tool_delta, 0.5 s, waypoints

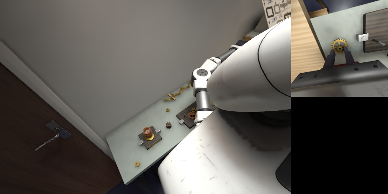R 457 699 760, 0 100 0, -84 0 -54, 29. Base. Camera 746, -18 68 71, 97 26 0

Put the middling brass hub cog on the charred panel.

R499501526500499500500
